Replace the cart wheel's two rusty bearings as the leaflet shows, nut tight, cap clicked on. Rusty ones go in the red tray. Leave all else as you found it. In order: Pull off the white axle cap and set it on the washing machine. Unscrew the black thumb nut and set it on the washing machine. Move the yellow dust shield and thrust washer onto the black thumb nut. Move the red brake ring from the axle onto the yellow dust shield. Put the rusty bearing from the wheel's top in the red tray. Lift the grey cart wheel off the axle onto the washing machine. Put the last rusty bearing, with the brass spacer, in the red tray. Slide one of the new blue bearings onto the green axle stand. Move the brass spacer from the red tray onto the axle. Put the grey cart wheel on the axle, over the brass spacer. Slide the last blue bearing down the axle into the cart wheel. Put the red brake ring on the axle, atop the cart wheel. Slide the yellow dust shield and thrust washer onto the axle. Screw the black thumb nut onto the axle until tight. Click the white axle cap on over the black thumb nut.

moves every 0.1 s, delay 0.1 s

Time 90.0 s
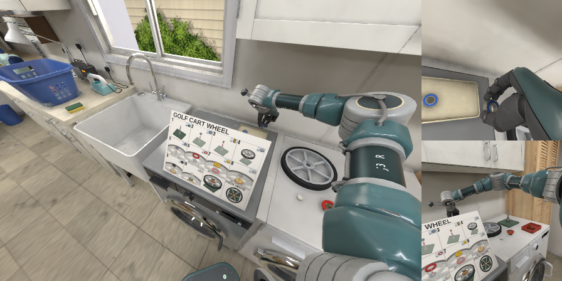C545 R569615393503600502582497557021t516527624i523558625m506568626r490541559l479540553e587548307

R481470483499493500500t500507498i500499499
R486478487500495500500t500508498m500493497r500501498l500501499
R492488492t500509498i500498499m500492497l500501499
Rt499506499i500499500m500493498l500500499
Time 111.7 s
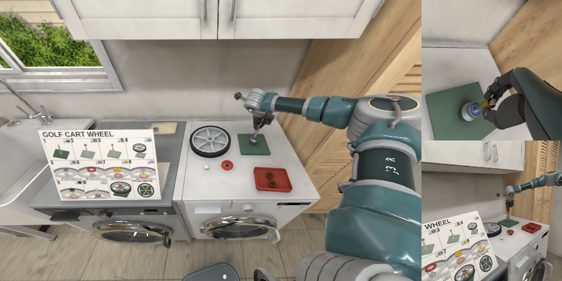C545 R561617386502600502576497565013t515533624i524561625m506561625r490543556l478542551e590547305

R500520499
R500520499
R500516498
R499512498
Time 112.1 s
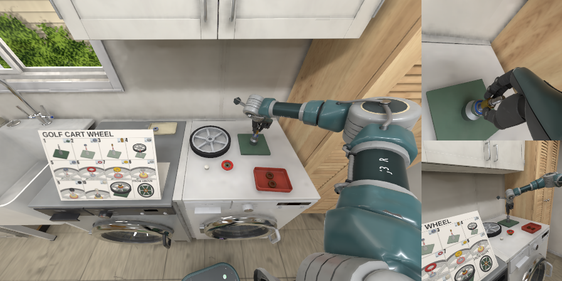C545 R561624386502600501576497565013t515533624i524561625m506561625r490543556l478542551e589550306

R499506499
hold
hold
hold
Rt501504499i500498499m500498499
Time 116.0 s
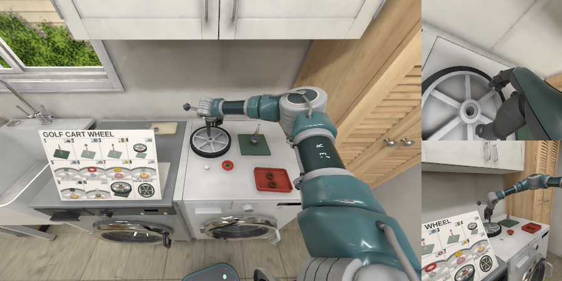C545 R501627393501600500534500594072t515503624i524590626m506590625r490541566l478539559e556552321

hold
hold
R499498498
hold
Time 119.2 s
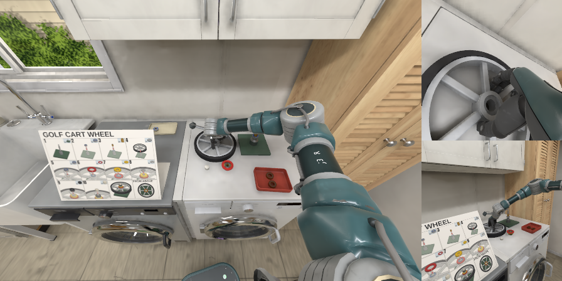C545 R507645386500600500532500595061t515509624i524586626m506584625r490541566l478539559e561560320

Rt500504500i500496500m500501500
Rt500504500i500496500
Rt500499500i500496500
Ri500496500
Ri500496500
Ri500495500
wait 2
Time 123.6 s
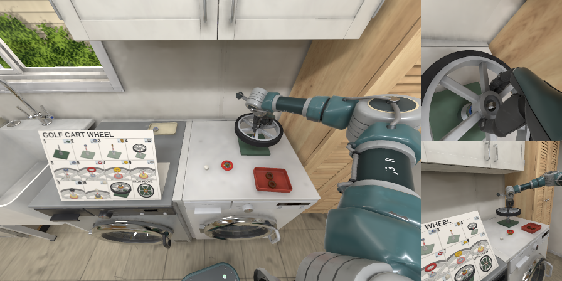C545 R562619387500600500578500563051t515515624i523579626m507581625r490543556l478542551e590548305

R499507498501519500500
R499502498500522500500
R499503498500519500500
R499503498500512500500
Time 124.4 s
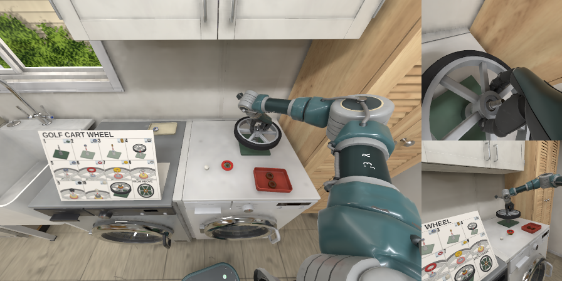C545 R562623387500600500594500535051t515515624i523579626m507581625r490543556l478542551e582551310

hold
R499504499500498500500
R499509499500495500500
R500509498500489500500e505500497
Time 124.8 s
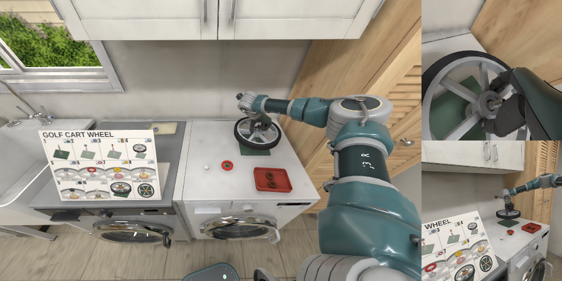C545 R562625387500600500593499536051t515515624i523579626m507581625r490543556l478542551e582551311

R500504498500484501500
R499501498500480500500
R499501498500480500500t502522496i502490499m497489498
R499501499500481500500
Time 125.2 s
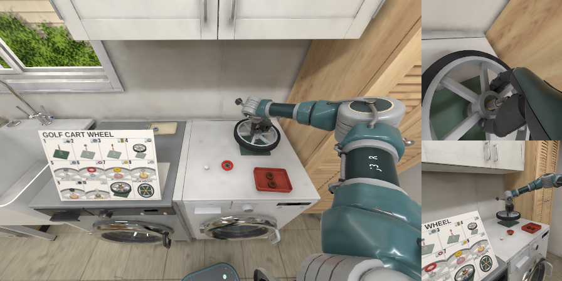C545 R562627387500600500582500557051t515515624i523579626m507581625r490543556l478542551e586550308

R499500499500484500500
R499500499500490500500
hold
hold
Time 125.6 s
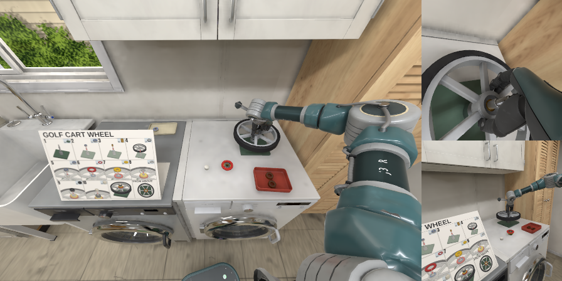C545 R562628387500600500570500571051t515515624i523580626m507581625r490543556l478542551e590551305

R499501499t501517497i501492499m498492498
Rt500506500i500497500m499497500
Rt500499500i500501500m500501500
Rt500499500i500502500
Rt500499500i501502500m500502500
Rt500498500i501503500m500503500
Rt500494500i501506500m500506500r500499501l500499501
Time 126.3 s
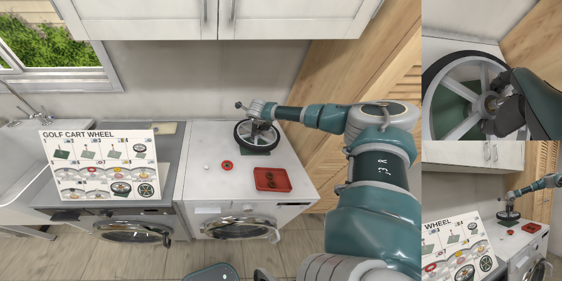C545 R562628388500600500570500571056t515512625i522582626m507583625r490543556l478542551e590551305

Rt500494500i501506500m499506500r500497503
Rt500496500m499503500r500498506l500499504
Rt500499500i500501500m499499500l501499503
Ri500499500m500498500r500500503l501499506
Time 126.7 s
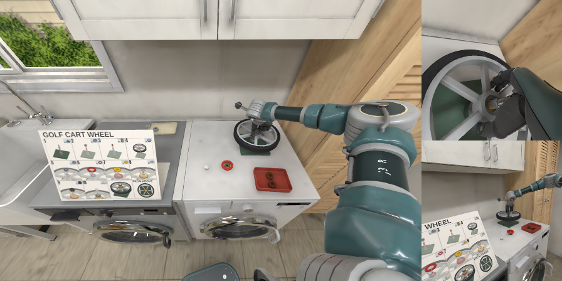C545 R562628387500600500570500571067t515506625i524588626m506589625r490540560l478540553e590551305

Rr500500502
Rr500500502l501499504
Rr500500502l500500502
R500496498r500500502
R499485498r500500502l500500501
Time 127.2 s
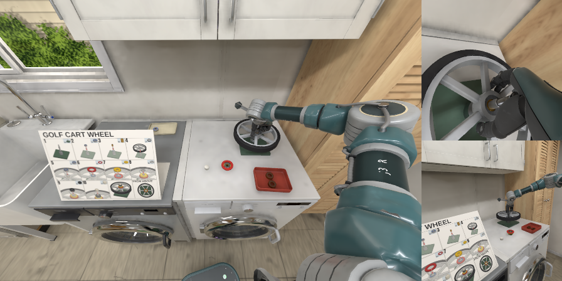C545 R562628387500600500570500571066t515506625i523587626m506587625r490540564l479539559e590551305

R499472498
R499458498
R499452498
R499456499
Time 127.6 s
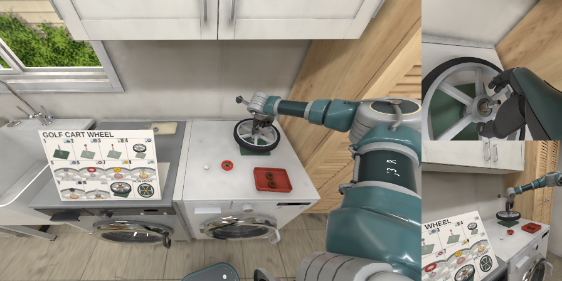C545 R562618387500600500570500571066t515506625i523587626m506587625r490540566l478539560e592548303

R499468499
R499483499
hold
hold
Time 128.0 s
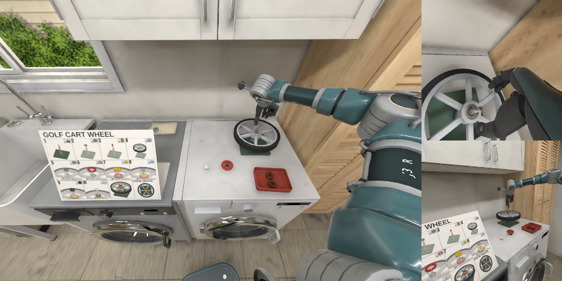C545 R562605387500600500570500571066t515506625i523587626m506587625r490540566l478539560e593544302

hold
R499499498 B500501501
B503505510
B508512526
B514520545
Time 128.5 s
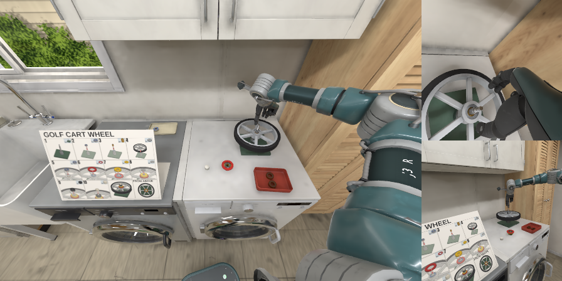C545 R561605387500600500570500571066t515506625i523587626m506587625r490540566l478539560e592544302

B518527560
B520531568
B519532568
B517528561
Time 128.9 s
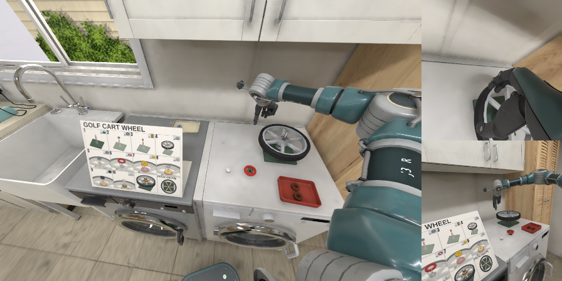C545 R561605387500600500570500571066t515506625i523587626m506587625r490540566l478539560e592543302

B514522548
B509513531
B504506514
B505504513
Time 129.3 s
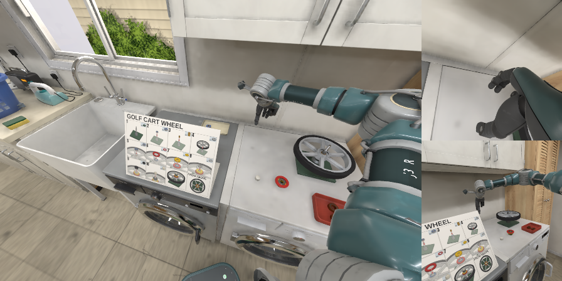C545 R562604387501600500570500571066t515506625i523587626m506587625r490540566l478539560e595544301

B511509527
B520516548
B526522562
B529525569
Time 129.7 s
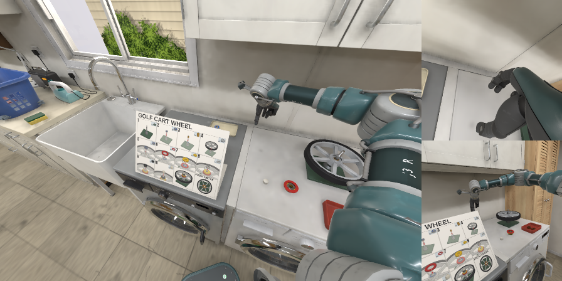C545 R561605388499600500570500571066t515506625i523587626m506587625r490540566l478539560e590544304

B527525567
B524521558
B518516544
B510509526
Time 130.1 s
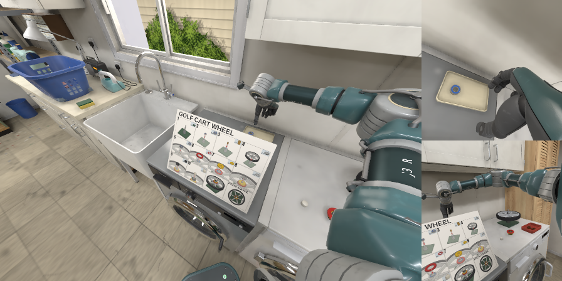C545 R562605387500600500570500571066t515506625i523587626m506587625r490540566l478539560e594543301

hold
hold
hold
hold
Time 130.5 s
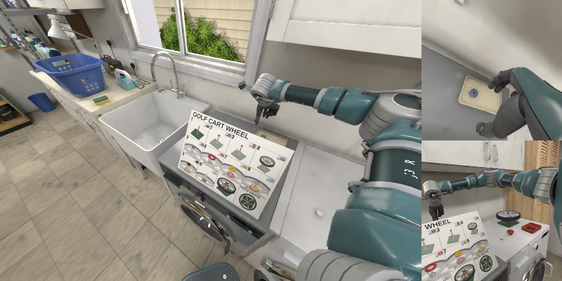C545 R562605387500600500570500571066t515506625i523587626m506587625r490540566l478539560e594544301

hold
hold
hold
hold
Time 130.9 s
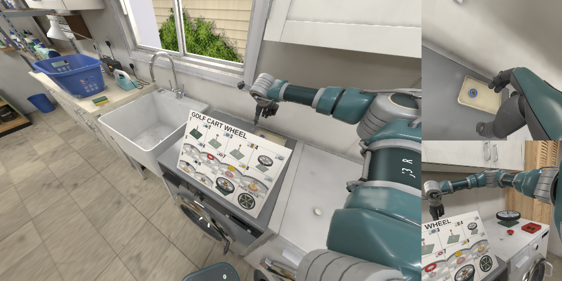C545 R562605387500600500570500571066t515506625i523587626m506587625r490540566l478539560e593544302

R506508504500496500500t500502500i500499500m500498500
R513518511501491500500t500507500i500493500m500492500
R522530518501485499500t500511500i500489500m500488500
R527535522502482499500t500511500i500489500m500493500
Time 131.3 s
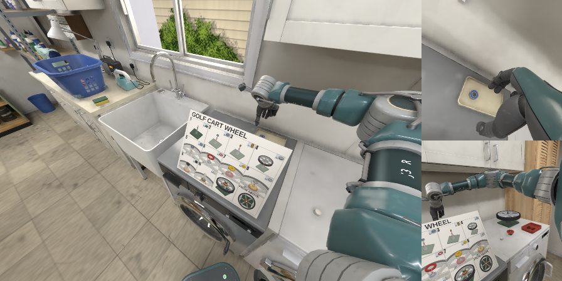C545 R564608390500600500566500575061t515509625i523585626m506584625r490540566l478539560e594545302

R528539522502481500500t500505500i500498500l501500499
R525538519502482500500t500499500i500498500m500498500l501500500
R518535513501487500500t500499500i500498500m500499500
R510532508501493500500t500508499i500493499m500495499r500500499l500500499
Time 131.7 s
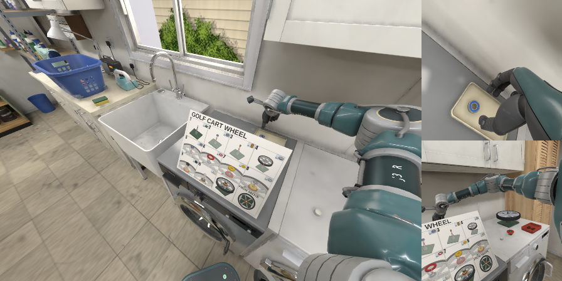C545 R575623398501600501545499589044t515517625i524577626m506577625r490540566l479539560e595552301

R504528503t500502500i500499500m500499500r500500501l499500500
R501524500t500506499i500498499m500497499r500500499l500500499
R500514499t500498500i500502500m500501500r500500501l500500501
Rl501500500
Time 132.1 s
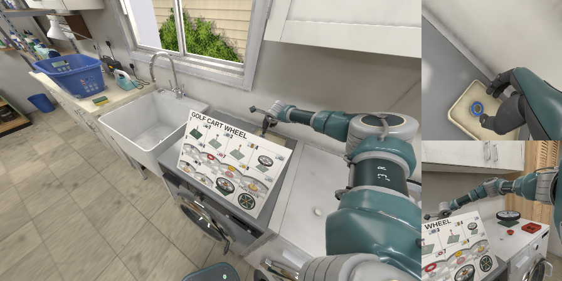C545 R578636401501600502540498592037t515521624i524573625m506574625r490540566l478539559e593557303

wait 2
Ri500501500
hold
R499505499
R500515499
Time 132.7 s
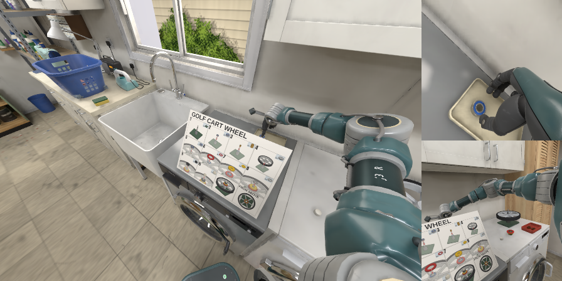C545 R578637401500600502540498592040t515520624i524574625m506574625r490540566l479539559e593558303

R500522499
R500524499
R499518499e492507505
hold
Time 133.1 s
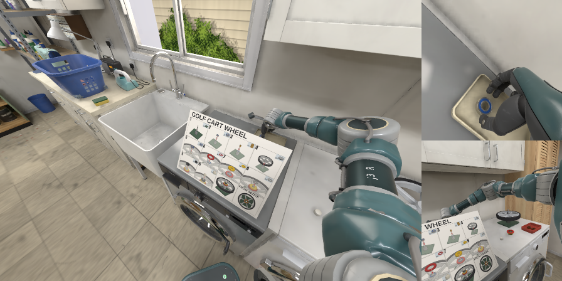C545 R578645401501600502540498592040t515520624i524575625m506574625r490540566l479539559e591561305

hold
R499500498
hold
Rt500505500i500496500m500496500
hold
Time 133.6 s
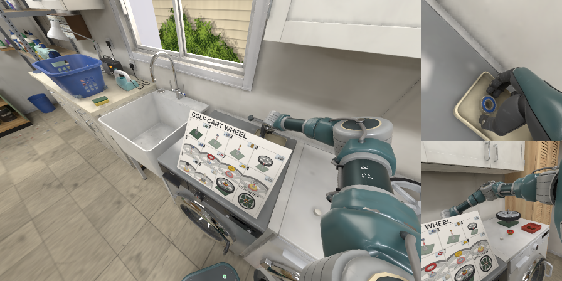C545 R578647401500600502540498592040t515520624i524574625m506574625r490540566l479539559e590562306

Ri500496500m500496500
Rt500504500i500496500m500496500
Rt500504500i500496500m500496500
Rt500501500i500496500m500496500
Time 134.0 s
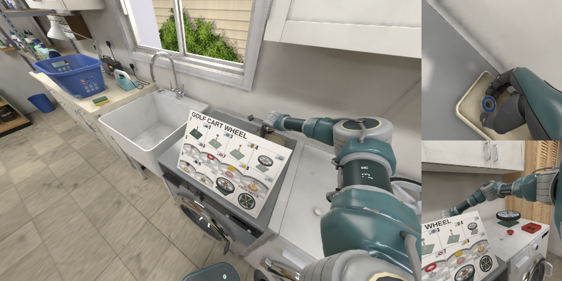C545 R578647401500600502540498592031t515523624i524569625m506569625r490540566l479539559e590562306

Rt500502500i500499500m500499500
Rt501507498i500498499m500499499r500500498l500500499
Rt501512498i499497499m500497499r500500497l500500497
Rt501512497i499496499m500496498r500500497
R499493499i499495499m500495499r500500497l501500497
R499481499t501511498i500494499r500500497
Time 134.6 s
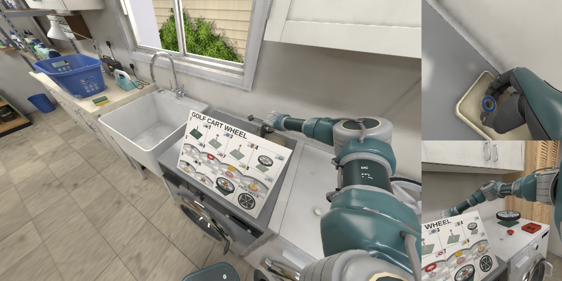C545 R578647401500600502540498592029t515525624i523569625m506568625r490540564l479539557e590562306

R499467499t500509499r500500497l501501498
R499459497t500507499i500495499m500496499r500500497l500500498
R496455495i499496499l500500498
R492456493r500501497l500501498
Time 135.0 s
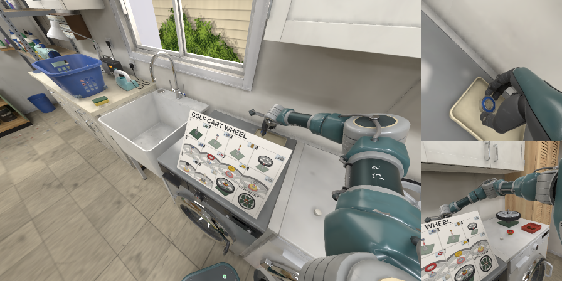C545 R578637401501600502540498592029t515524624i524568625m507568625r490540560l479540554e593557303

R486456488500507499500t501509498
R479455483500517499500t501508498l500501499
R472456478500524500500t501509498r499501499l500501499e493480504
R469460475500526500500t501510498i499495499m499495498e488480508
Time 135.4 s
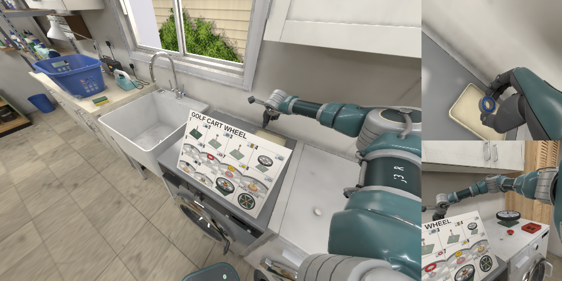C545 R573619397501600502549497587029t515524624i524568625m507568625r490541558l479541552e595551300

R471468476500523500500t501511498i499494499r500501499l500501499
R477476481499517500500r500501499
R486485488499511500500
Rr500501499
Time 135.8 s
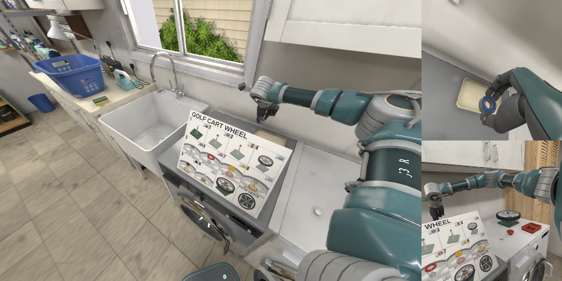C545 R563605389502600502573497568028t515525624i523568625m506568625r490542556l478542551e592544303

R498498497t500509498i500495499m500496499
Rt500507498i500496499m501497499
hold
Rm500497499 B498498496
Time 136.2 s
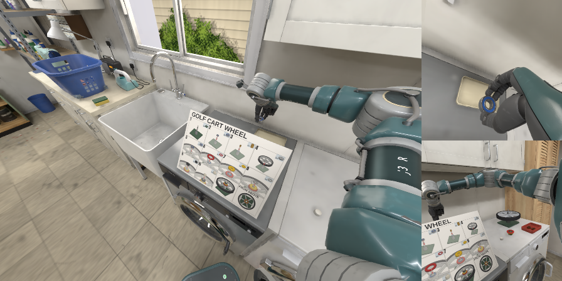C545 R561604387502600502576498565029t515524624i524568625m506568625r490543556l478542551e591543303

B492494482
B483488464
B475483446
B469479436
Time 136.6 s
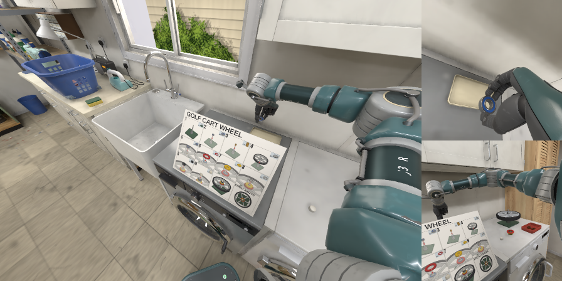C545 R562604387502600501576497565029t515524624i524568625m506568625r490543556l478542551e593543302

B468478432
B470480437
B476484449
B484489466
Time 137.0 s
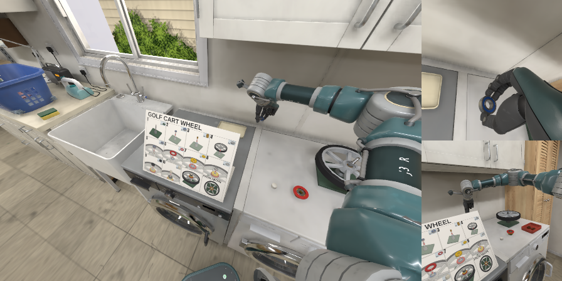C545 R561604387501600502576498565029t515524624i524568625m506568625r490543556l478542551e590543304

B493495484
B496495487
B492490476
B485481456
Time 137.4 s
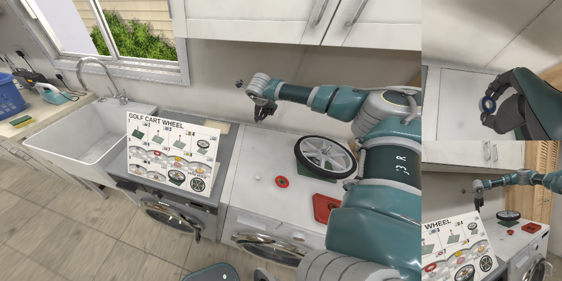C545 R560604388502600502576498565029t515524624i524568625m506568625r490543556l478542551e590543304

B479474440
B476470431
R500499498 B476470432
B480474441
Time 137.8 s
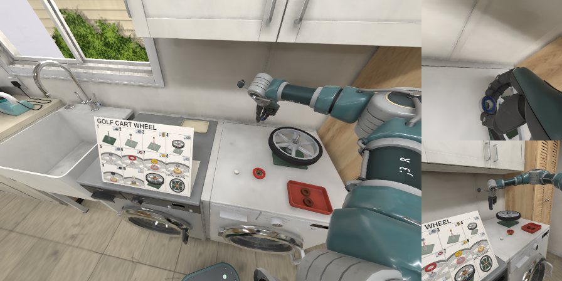C545 R562604387502600502576498565029t515524624i524568625m506568625r490543556l478542551e592543303

B485481456
B491489474
hold
hold
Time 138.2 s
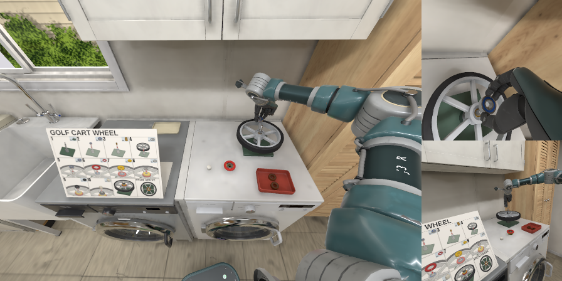C545 R560604388501600502576498565029t515524624i524568625m506568625r490543556l478542551e589543304

hold
hold
hold
hold
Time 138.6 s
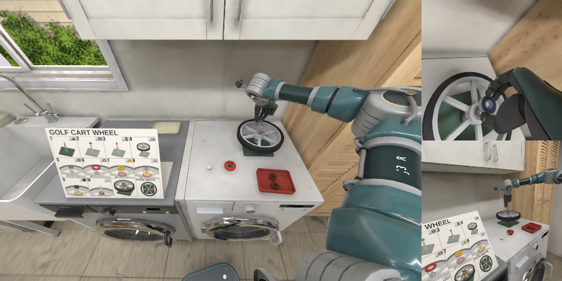C545 R561604387502600502576498565029t515524624i524568625m506568625r490543556l478542551e591543304

hold
hold
hold
R506501494500501500500
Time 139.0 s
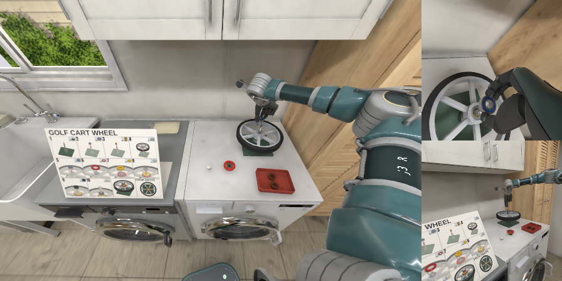C545 R561604388502600502576498565029t515524624i524568625m506568625r490543556l478542551e591543304

R512503490500502500500
R511508491500502500500
R504511495
R499509498
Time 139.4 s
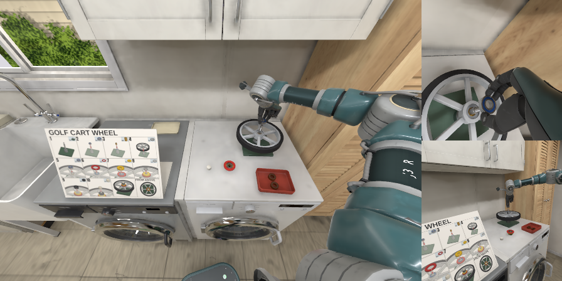C545 R564605385502600502577498563029t515524624i524568625m506568625r490543556l478542551e593544302

hold
hold
hold
R501506499
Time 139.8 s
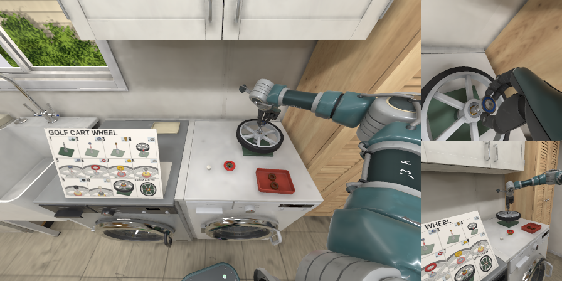C545 R565608385502600501578498563029t515524624i524568625m506568625r490543556l478542551e593545302

R501515499500500499500
R501520499
R499519499
R499516499
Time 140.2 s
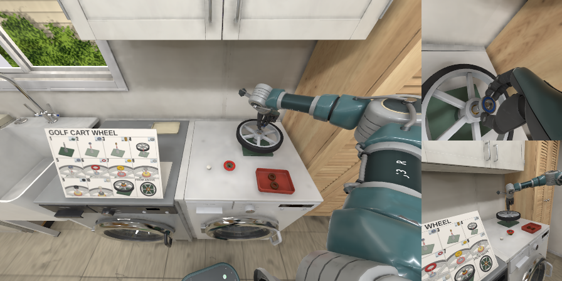C545 R565613385503600501577497563029t515524624i524568625m506568625r490543556l478542551e593547303

R500513498
R500507498
hold
R500500499
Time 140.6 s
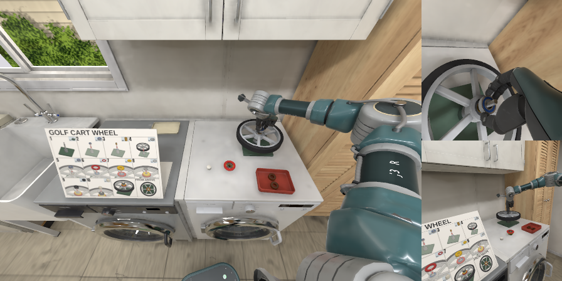C545 R565619385502600501577497563029t515524624i524568625m506568625r490543556l478542551e593549303

hold
R500500499
R500505499
R500510499
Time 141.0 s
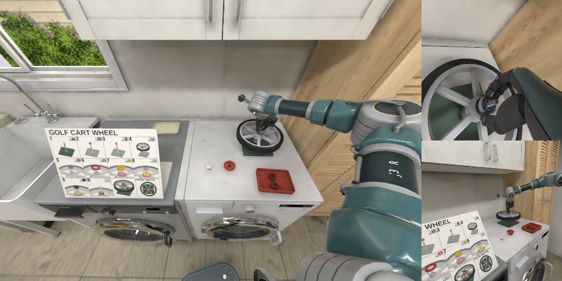C545 R565619385502600501578497563029t515524624i524568625m506568625r490543556l478542551e593549303

R500508498t500510499i499495499m500496499
Rt500511498
R500500498t500512498
hold
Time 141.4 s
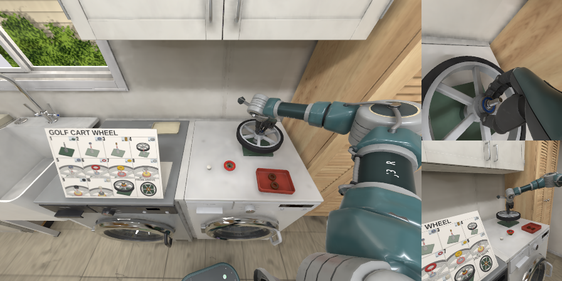C545 R565622385502600501578497563029t515524624i524568625m506567625r490543556l478542551e592550304

Rt500509499i499496499m500497499
Rt500503500i500499500m500499500
Rt500499500i500501500m500501500
Rt500499500
Rt500498500i500502500m500502500
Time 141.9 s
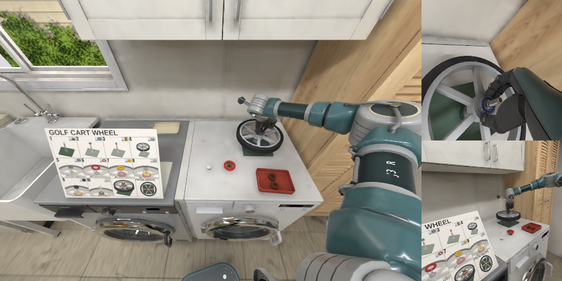C545 R565622385502600501578497563031t515522625i524568625m506568625r490543556l478542551e592550304

Rt500498500i500503500m500503500
Rt500497499i500504500m500504500
hold
Ri500501500
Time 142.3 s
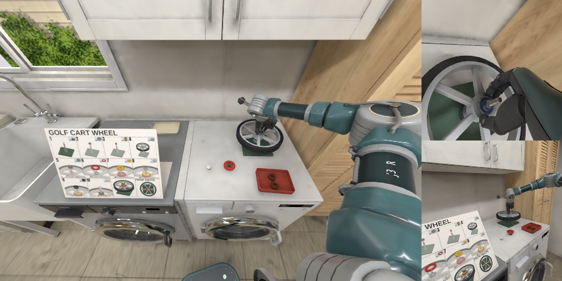C545 R565622385503600501578497563037t515520624i524572625m506571625r490543556l478542551e592550304

Rt500499500
Rt500501500i500501500m500501500r500499502l500499501
Rr500497503l501497503
Rr500498506l500499504
Rr500499504l500499503
R499499499r500500503l500501504
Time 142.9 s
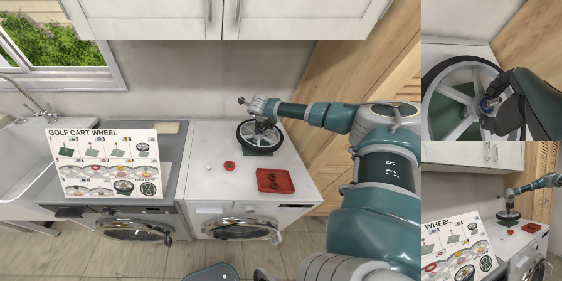C545 R565622385503600501578497563039t515519624i524573625m506573625r490540559l479540554e592550304

Rr500500502
Rr500500502
R499497499t500497500i500503500m500504500r500500502l500500501
R499486498t500491500i500509500m500510500r500500502
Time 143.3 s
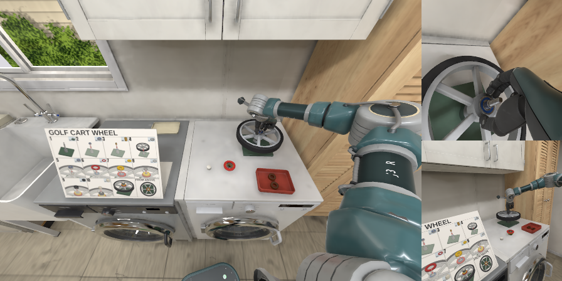C545 R565622385503600501578497563039t515520624i524574625m506573625r490540563l478541557e592550304

R499474498t500489500i500512500m500512500r500500502l500499501
R499463498r500500502l501499502
R497459497i500504500l501499501
R488466489e501487497
